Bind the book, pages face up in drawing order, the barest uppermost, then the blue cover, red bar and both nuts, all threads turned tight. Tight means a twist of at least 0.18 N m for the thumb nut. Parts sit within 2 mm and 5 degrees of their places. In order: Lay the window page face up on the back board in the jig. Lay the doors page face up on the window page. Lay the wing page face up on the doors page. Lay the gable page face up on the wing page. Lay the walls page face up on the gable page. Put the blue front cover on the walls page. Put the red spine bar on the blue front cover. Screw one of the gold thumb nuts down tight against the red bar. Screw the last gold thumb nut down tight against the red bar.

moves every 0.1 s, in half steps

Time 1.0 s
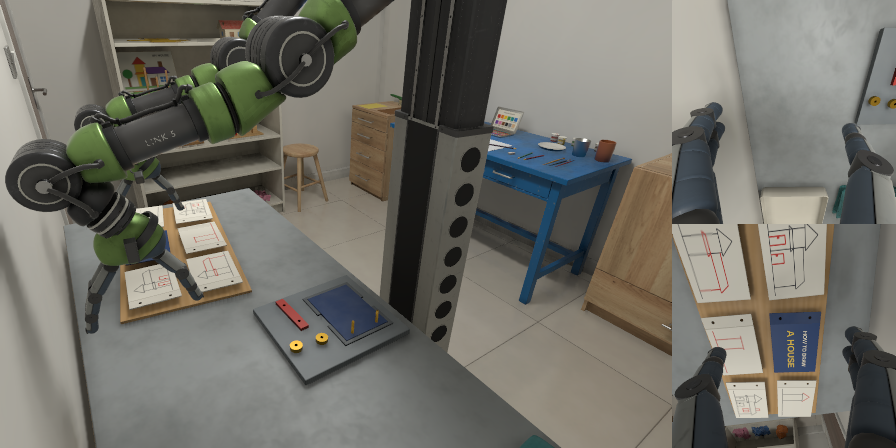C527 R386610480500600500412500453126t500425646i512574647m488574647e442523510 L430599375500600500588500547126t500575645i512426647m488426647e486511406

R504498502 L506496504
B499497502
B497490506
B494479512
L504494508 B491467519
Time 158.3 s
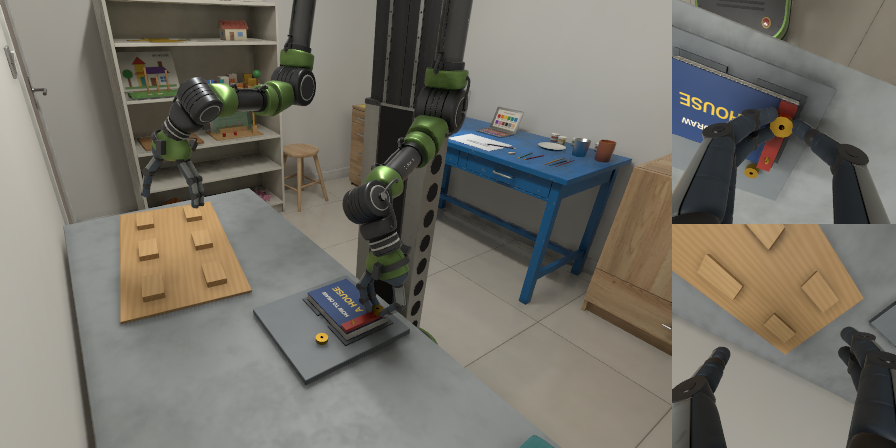C527 R406595470491598483597505475122t500430646i512569647m488569647e471543550 L527635422493599507574510434015t500516644i512485646m488484646e564546495

hold
L500498500498516500500
L500496500498530500500
L500496500500542500500
L500496500500544500500
L500496500500534500500
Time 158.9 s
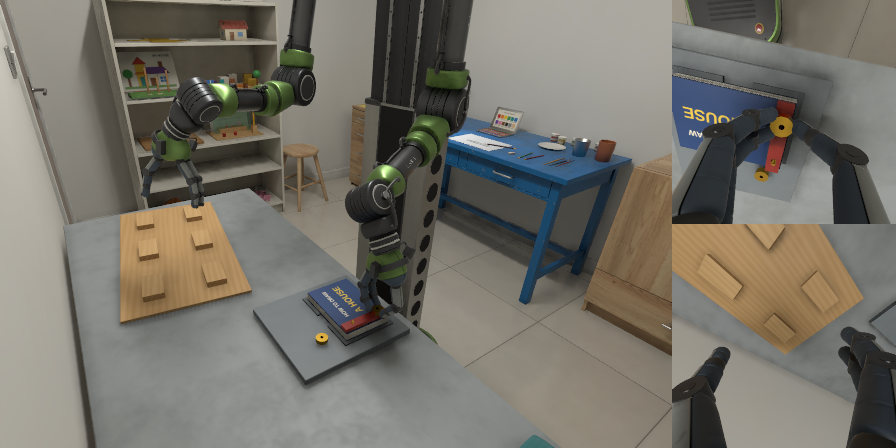C527 R406595470491598483597505475122t500430646i512569647m488569647e471543550 L527635421494599508561510421014t500516644i512485646m488484646e565546497

hold
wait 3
L502498502
hold
L500496502496502498500t500489496i500510497m500510497
L500494504492502496500t500501500i500501500m500501500
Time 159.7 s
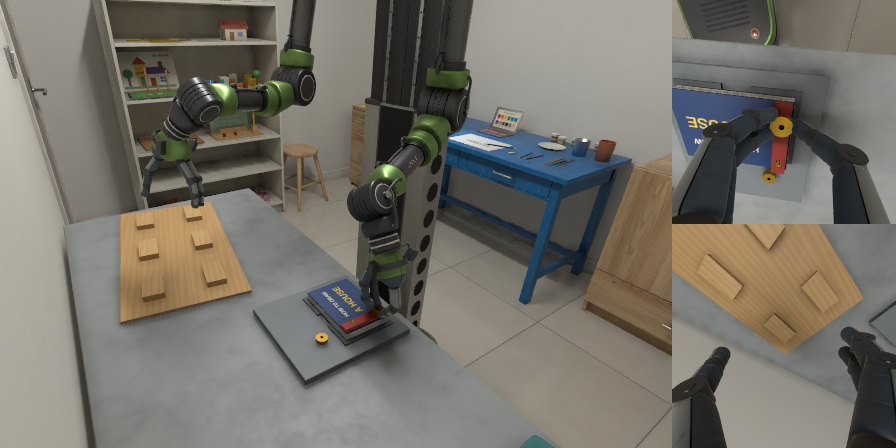C527 R406595470491598483597505475122t500430646i512569647m488569647e471543550 L527635421495600508554510417015t500516644i512485646m488483647e566546497

L500492504490480492500t500502500i500499500m500499500
L500492504492444494500t500502500i500497500m500497500
L502494504498408498500t500502499i500496499m500496499
L504500502504386508500t500505500i500493500m500494500
L504504502506398510500t500506501i500494500m500496500
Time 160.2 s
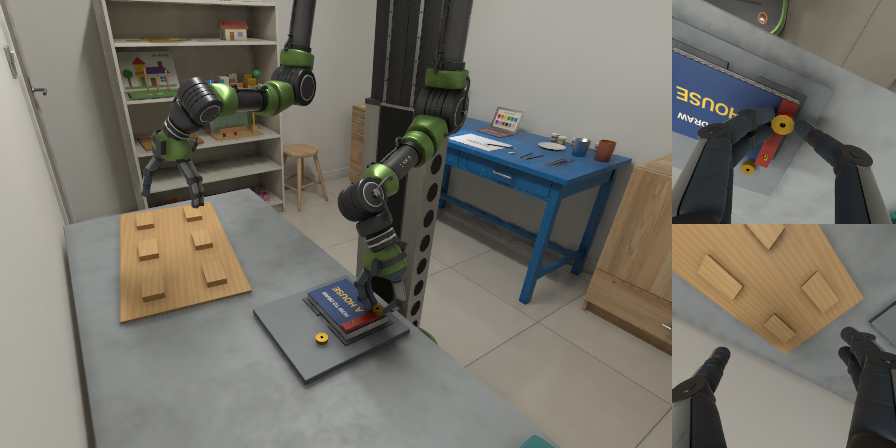C527 R406595470491598483597505475122t500430646i512569647m488569647e471543550 L527634422495600502583506444024t500520644i512480646m488479647e564546494

L504504502506434508500t500504501m500497500
hold
L502498502t500501500
hold
hold
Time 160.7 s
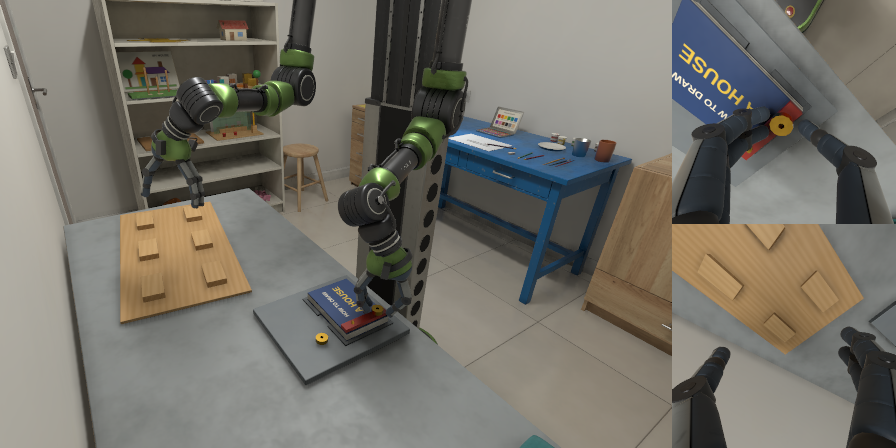C527 R406595470491598483597505475122t500430646i512569647m488569647e472543550 L527635422491600503595510470031t500525645i512476647m488476647e562546491

Lt500499500i500501500m500501500
L500500502t500499500
Lt500496500i500505500m500504500
Lt500495500i500505500m500505500
Li500505500m500505500
Lt500495500i500505500m500505500
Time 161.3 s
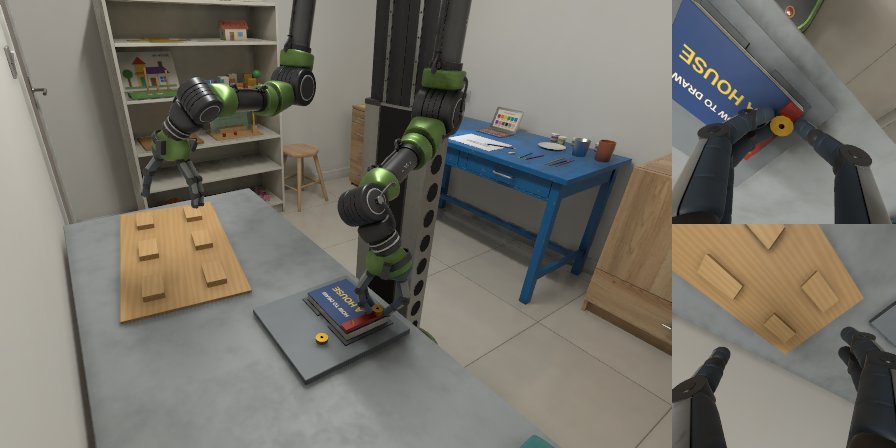C527 R406595470491598483597505475122t500430646i512569647m488569647e471543550 L527635422491600503595510470021t500519645i512482647m488481647e562546491

Lt500495500i500505500m500505500
Lt500498500i500506500m500501500
Lt500496498i500504498m500504498
Lt500487494i500511495m500511495
Lt500479490i500516493m500517493
Lt500484493i500513495m500513495
L502498502500502500500
L500498502500516500500
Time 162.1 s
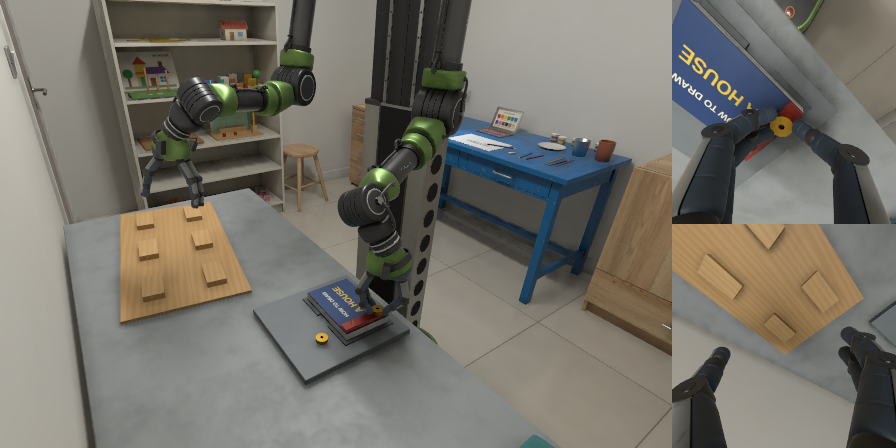C527 R406595470491598483597505475122t500430646i512569647m488569647e471543550 L527635422491600503595510470016t500517644i512484646m488483646e562546491

L500498500500532500500
L500498500498544500500
L500498500498550500500t500483493i500515494m500515495
L500498500498552502500t500481491i500517493m500516494
L500498502500550500500t500479490i500519492m500517493
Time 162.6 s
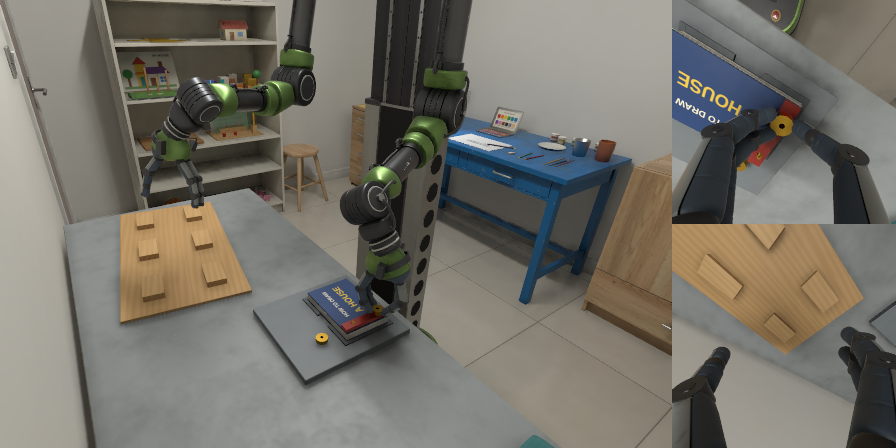C527 R406595470491598483597505475122t500430646i512569647m488569647e471543550 L527635422492600505583510446015t500516644i512484646m488485646e563546494

L502498502500538500500m500515494
hold
hold
hold
hold
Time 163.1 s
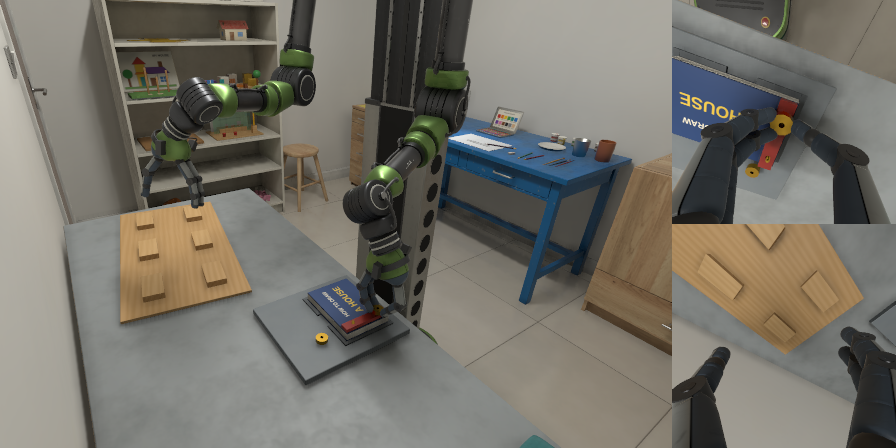C527 R406595470491598483597505475122t500430646i512569647m488569647e471543550 L527635421493600507573510433013t500515644i512484646m488486645e564546495

L502498502500512500500
L502498502500522500500
L502498502500532500500i500520491
L502498502500532500500
L502498504500526500500
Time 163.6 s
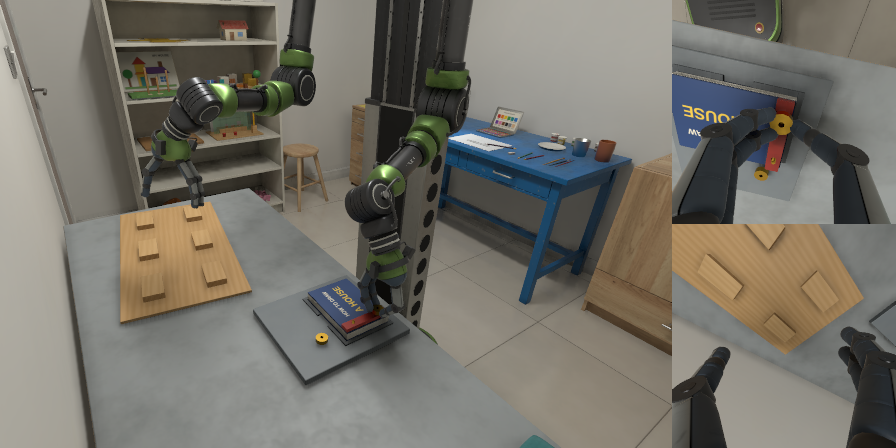C527 R406595470491598483597505475122t500430646i512569647m488569647e472543550 L527635421494600508562510422013t500515643i512483647m488487645e565546496

hold
hold
hold
hold
L502498504500512500500
L502498502500524500500
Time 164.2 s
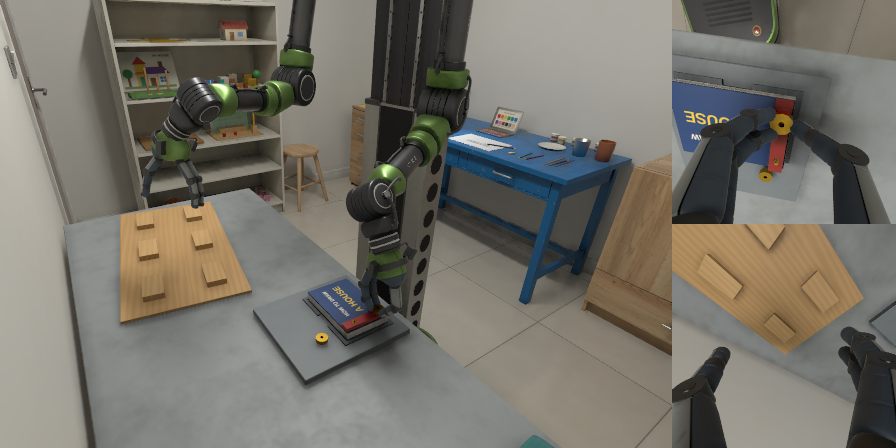C527 R406595470491598483597505475122t500430646i512569647m488569647e472543550 L527635421494600508558510419013t500515644i512483647m488487645e566546497

L502498502500534500500
L502498502500536500500
L502498504500528500500t500481492i500522490m500512495
hold
hold
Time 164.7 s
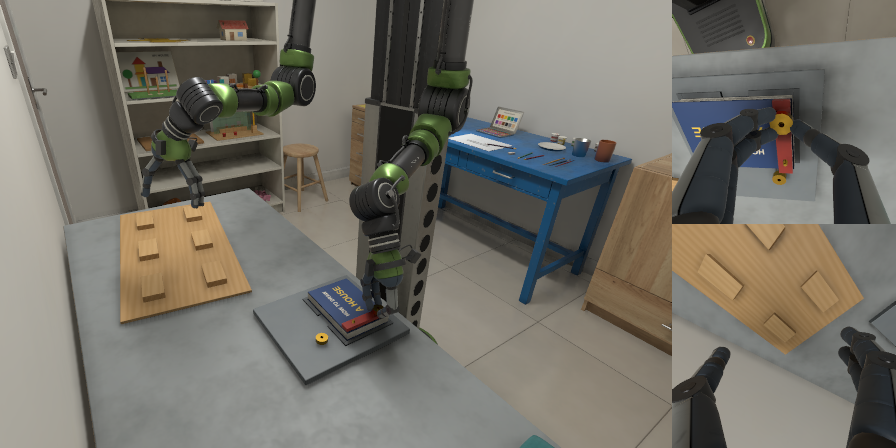C527 R406595470491598483597505475122t500430646i512569647m488569647e472543550 L526635421496600509542510410013t500515644i512483647m488487645e567546499

hold
hold
L502500502500514502500
L502500502500526500500
L502500502500538500500
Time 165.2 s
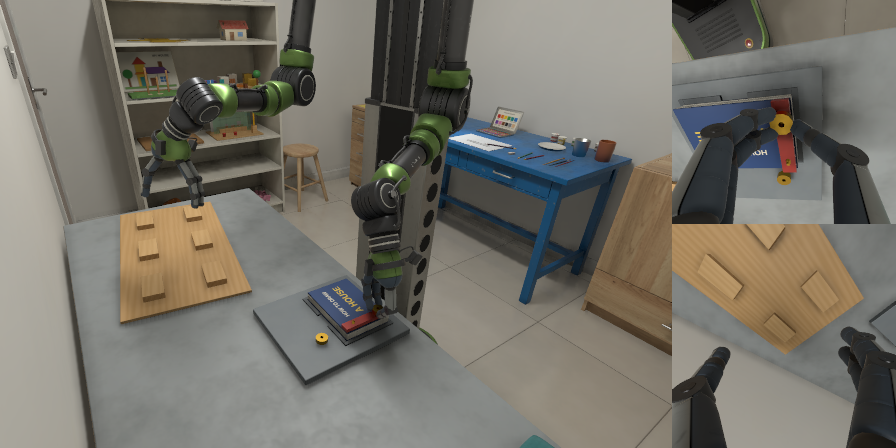C527 R406595470491598483597505475122t500430646i512569647m488569647e472543550 L526635421497600509534510406013t500515644i512483646m488487645e567546499

L502498504500540500500
L502498504500530500500
hold
L504500502500508500500
hold
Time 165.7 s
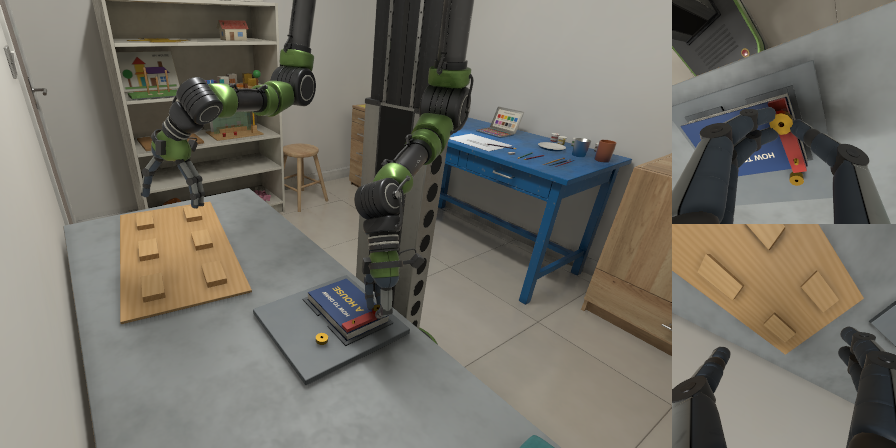C527 R406595470491598483597505475122t500430646i512569647m488569647e472543550 L526635421498600509519510402013t500515644i512483646m488487645e568546500

hold
hold
L504500504500518500500
L502500504500532500500
L502500504500530500500
L504500504500520500500i500524489m500510496
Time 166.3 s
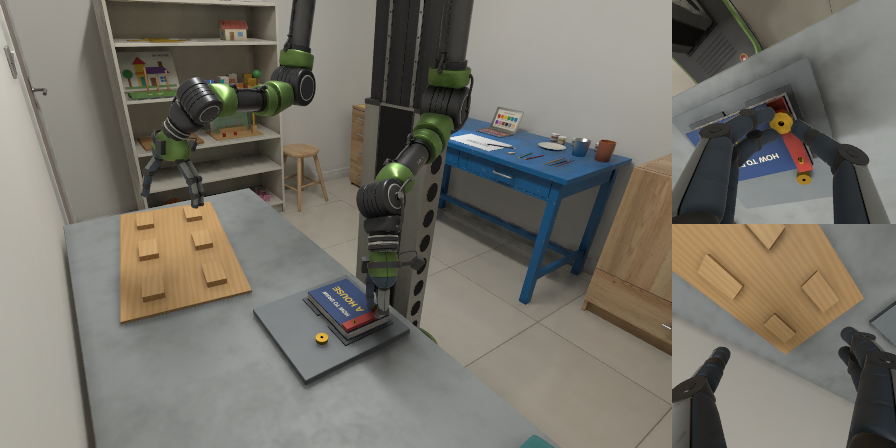C527 R406595470491598483597505475122t500430646i512569647m488569647e471543550 L526635421499600509508510401013t500515644i512482647m488489645e568545501

hold
hold
Li500525488m500507497
hold
L502498502500500500500
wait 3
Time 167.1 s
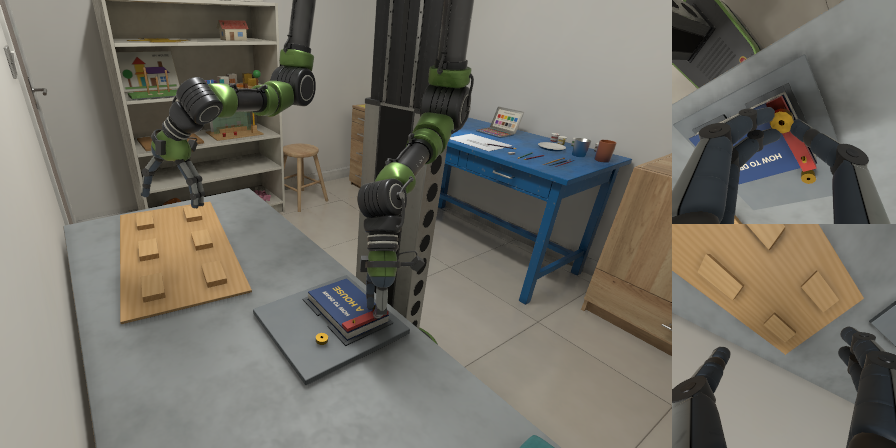C527 R406595470491598483597505475122t500430646i512569647m488569647e472543550 L526635421499600509504509401012t500515644i512482647m488490644e568545502

L502498502
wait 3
Lt500487495i500519493m500504499
L506498502t500496499i500506499m500501500
L508500502502500500500t500501500i500499500m500499500
Lt500502500i500498500m500498500
Lt500503499i500497499m500497499
Lt500503500m500497500
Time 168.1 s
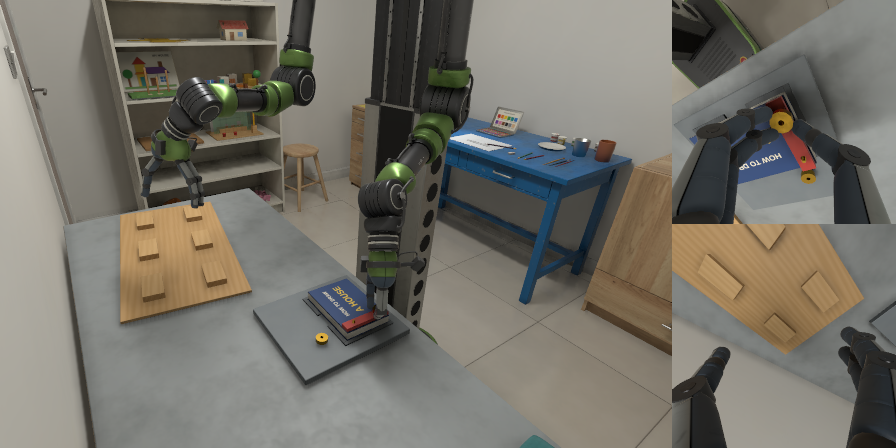C527 R406595470491598483597505475122t500430646i512569647m488569647e471543550 L526635421499600510504510401017t500517644i512479647m488488645e568545501

Lm500497500
Lt500501500m500497500
L504496504498500500500t500504500i500496500m500490500
L498482502488500499500t500507501i500495500m500485501
L490470500480492499500t500507501m500484501
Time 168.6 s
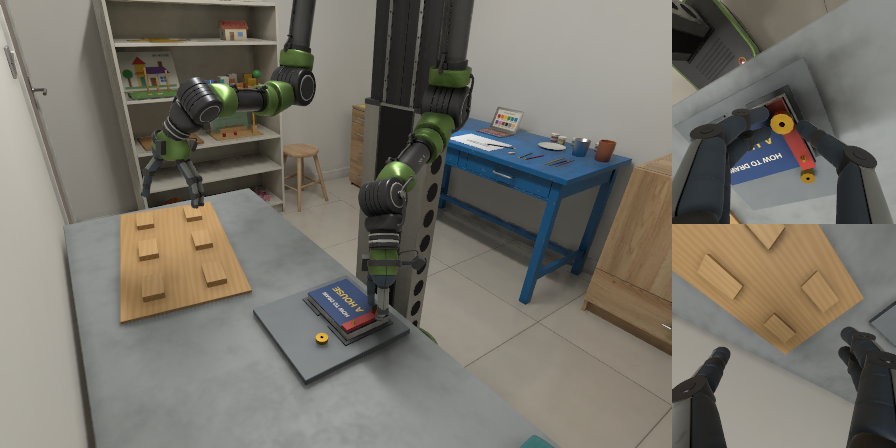C527 R406595470491598483597505475122t500430646i512569647m488569647e472543550 L526634421500600507504507400031t500524644i512474646m488476645e569545502

L482470495482462499500t500505501m500492501
L478480493490428498500t500503501m500498501
L473488487496398498500m500502501
L471494485498382498500
L469496485498376498500
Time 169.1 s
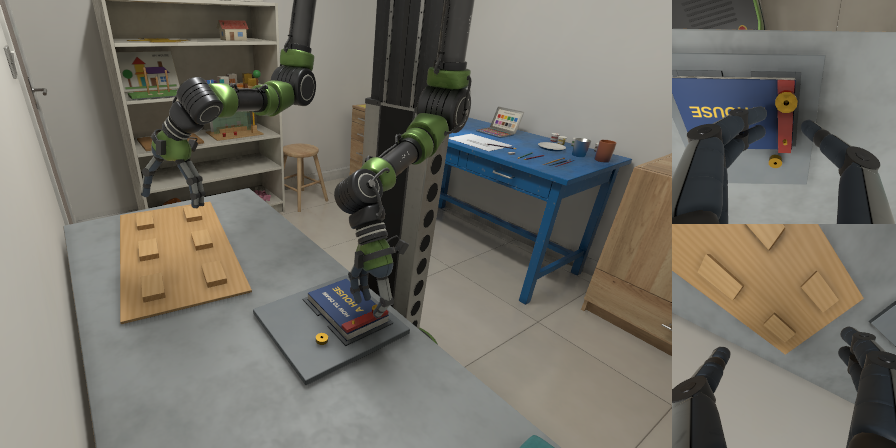C527 R406595470491598483597505475122t500430646i512569647m488569647e471543550 L521631419500600501557501418038t500528645i512473646m488472647e566546497

L471496487500374500500
L471496489500374500500
L473496489500374500500
L473496489502374498500
L473498487502374498500
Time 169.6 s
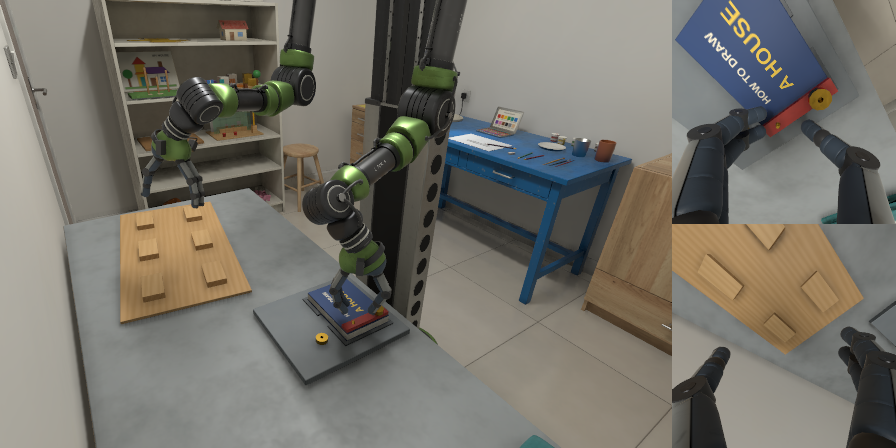C527 R406595470491598483597505475122t500430646i512569647m488569647e472543550 L515631417499600500600501491038t500528646i512473646m488473647e552544481

L473498487502372500500
L473498487502374500500
L473496487502374500500
L473496487502374500500
L473496489502374500500
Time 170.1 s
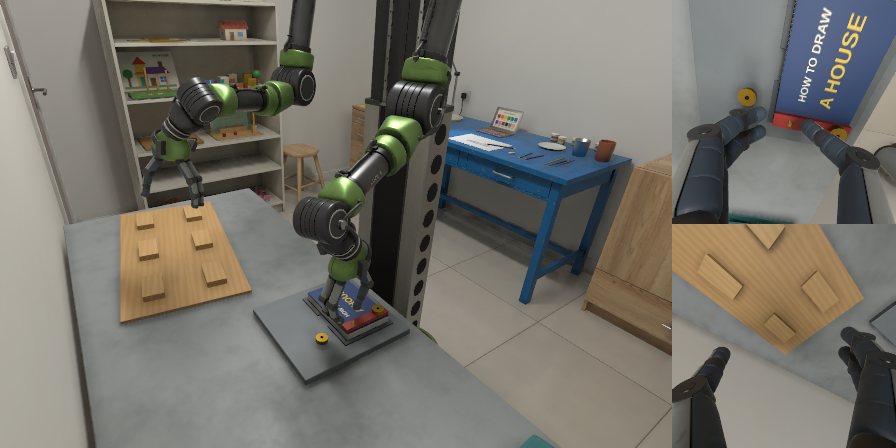C527 R406595470491598483597505475122t500430646i512569647m488569647e472543550 L509631414499600500570501572038t500528646i512473646m488473647e544540467

L475498489500372500500
L473498489500374500500
L473498489502372500500
L473498489502374500500
L473498489502372502500
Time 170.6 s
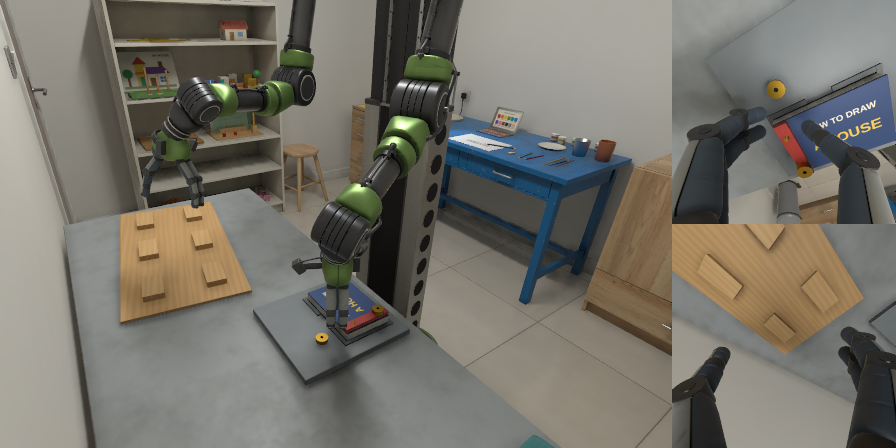C527 R406595470491598483597505475122t500430646i512569647m488569647e472543550 L504631411500600500489500599038t500528646i512473646m488473647e544538462

L473502489500374502500
L474504491500376502500
L474512491500386502500
L476518493500402502500
L480530493500434502500
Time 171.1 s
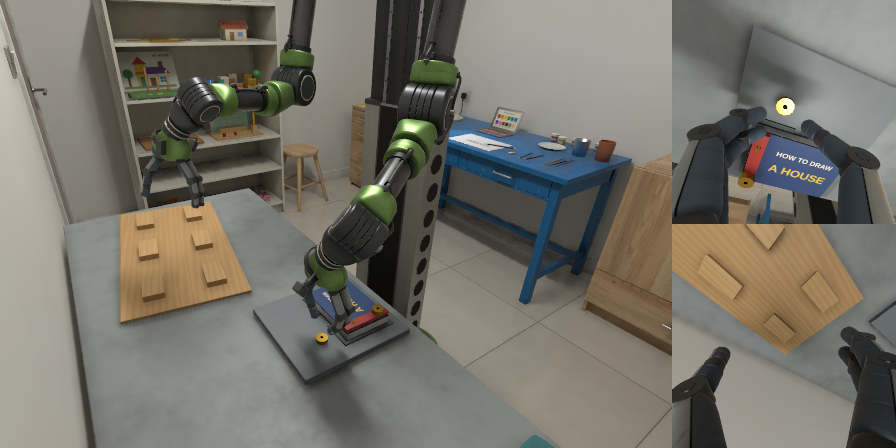C527 R406595470491598483597505475122t500430646i512569647m488569647e472543550 L498633409500600500421500561038t500528646i512473646m488473647e549541467

L486538497
L492530498500488500500
hold
L498504500
hold
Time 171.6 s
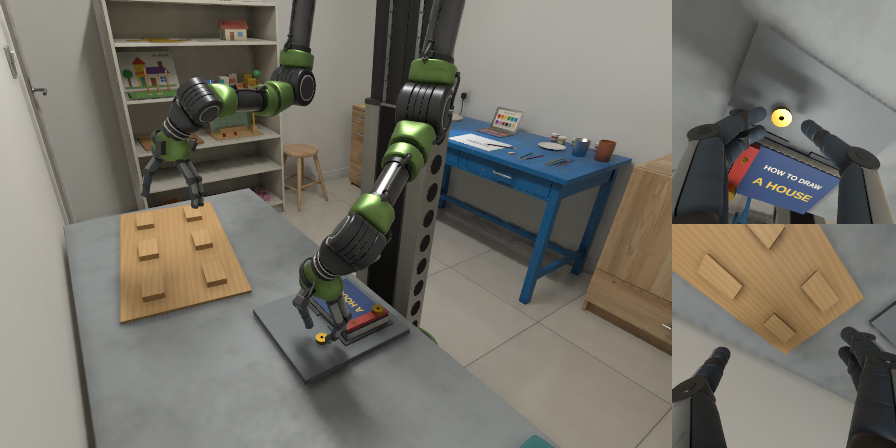C527 R406595470491598483597505475122t500430646i512569647m488569647e472543550 L496638408500600500415500553038t500528646i512473646m488473647e548540465

hold
hold
L502502502
L504506502
L504510500
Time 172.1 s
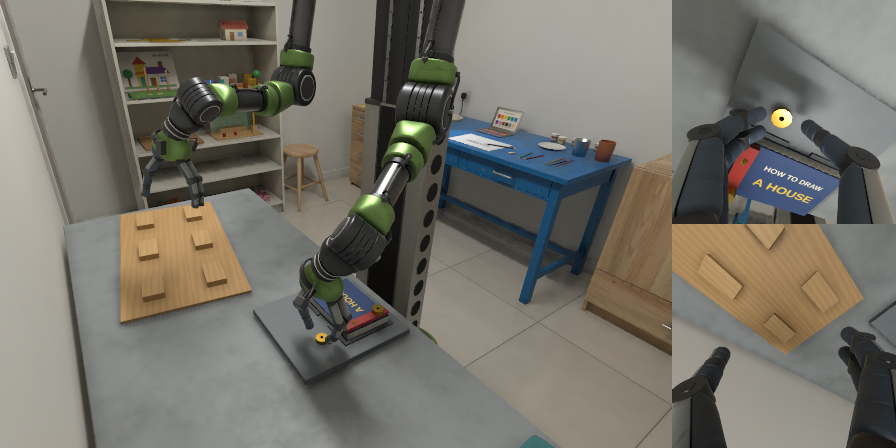C527 R406595470491598483597505475122t500430646i512569647m488569647e472543550 L497638408500600500415500553038t500528646i512473646m488473647e548540465

L502512502
L502512502
L502514502
L500512500498500500500
L500514502
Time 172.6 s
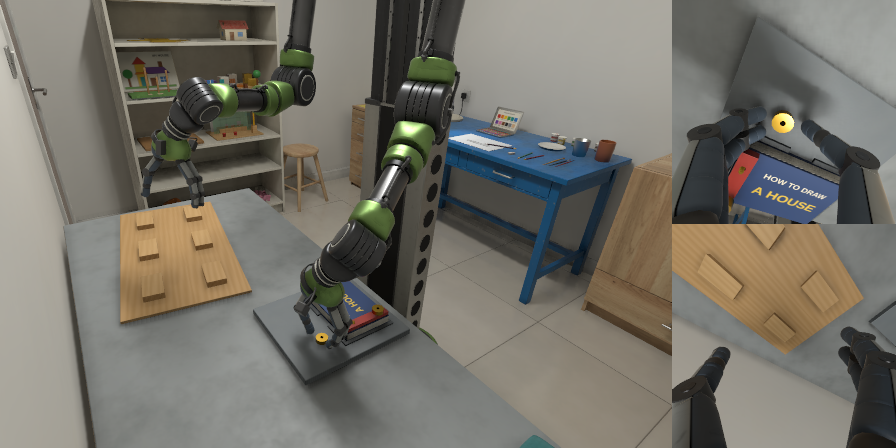C527 R406595470491598483597505475122t500430646i512569647m488569647e472543550 L497641408500600500415500553038t500528646i512473646m488473647e547539463

L500512502
L500514502
L500510502
L500498502
L502498502t500501500
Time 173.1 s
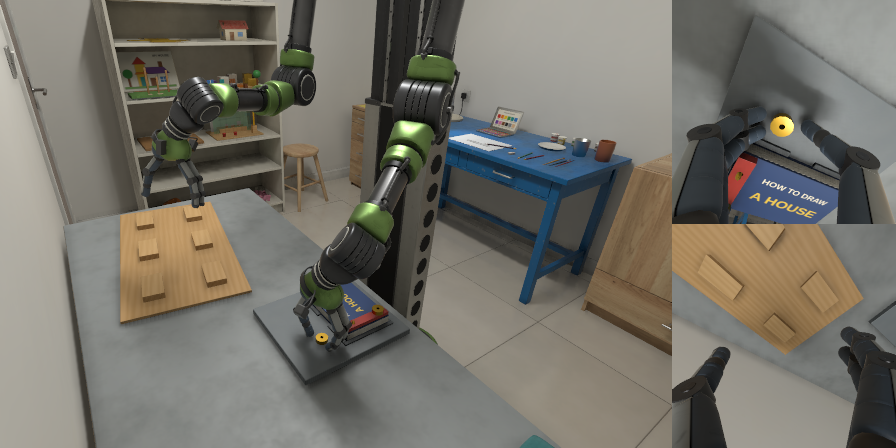C527 R406595470491598483597505475122t500430646i512569647m488569647e472543550 L497643408500600500415500553038t500528645i512473646m488473646e546538461

hold
hold
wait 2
Lt500499500i500501500m500502500
Lt500495500i500505500m500505500
hold
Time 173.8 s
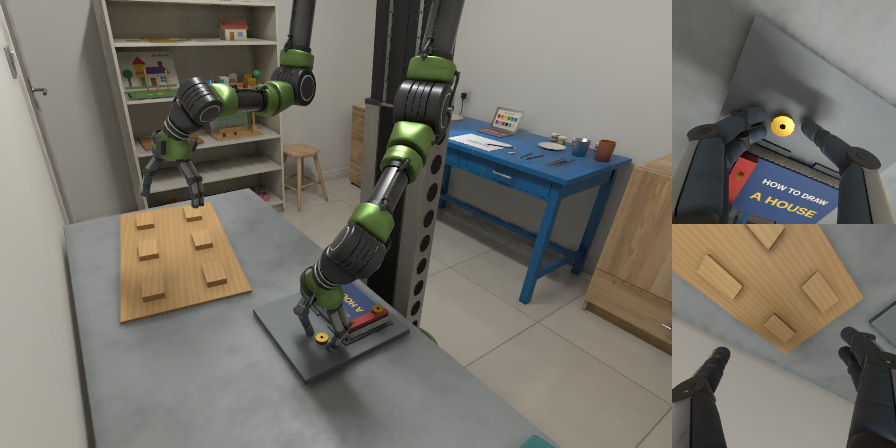C527 R406595470491598483597505475122t500430646i512569647m488569647e472543550 L497643408500600500415500553036t500527645i512474646m488475646e546539462

Lt500495500m500505500
Lt500495500i500505500m500505500
Lm500505500
Lt500495500i500505500m500505500
Lt500495500i500505500m500505500
